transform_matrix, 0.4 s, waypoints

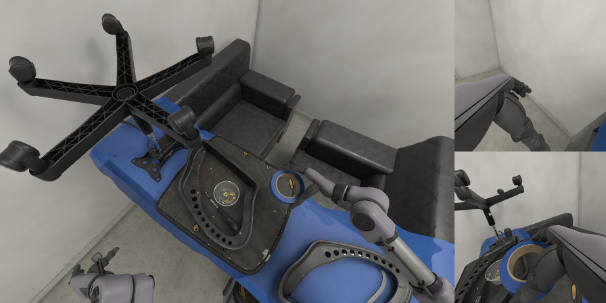R 422 -237 1096, 4 77 -64, 99 6 13, 96, tips 16 -15 122, 26 109 121, 5 109 122, -17 115 116, -42 110 98. L 296 403 995, 60 17 -78, 36 -93 8, 96, tips 15 12 123, 26 -105 124, 5 -106 125, -16 -106 122, -40 -102 103. Base. Head -8 59. Camera 227 -9 1701, 51 -7 -86, -13 -99 0
right matrix: -0.143 0.989 0.036 0.422 0.638 0.064 0.767 -0.237 0.757 0.132 -0.640 1.096; gripper: 0.096; thumb: 0.016 -0.015 0.122; index: 0.026 0.109 0.121; middle: 0.005 0.109 0.122; ring: -0.017 0.115 0.116; little: -0.042 0.110 0.098
left matrix: 0.715 0.359 0.600 0.296 0.326 -0.930 0.168 0.403 0.618 0.075 -0.782 0.995; gripper: 0.096; thumb: 0.015 0.012 0.123; index: 0.026 -0.105 0.124; middle: 0.005 -0.106 0.125; ring: -0.016 -0.106 0.122; little: -0.040 -0.102 0.103
base: 0.000 0.000 0.000
head: -0.135 1.035

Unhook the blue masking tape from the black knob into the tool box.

right matrix: -0.138 0.989 0.043 0.421 0.646 0.057 0.761 -0.236 0.751 0.133 -0.647 1.095; gripper: 0.093; thumb: 0.017 -0.001 0.126; index: 0.025 0.101 0.124; middle: 0.005 0.100 0.124; ring: -0.018 0.115 0.116; little: -0.042 0.110 0.097
left matrix: 0.715 0.358 0.600 0.295 0.326 -0.931 0.166 0.402 0.618 0.077 -0.782 0.995
base: -0.075 0.001 -0.254
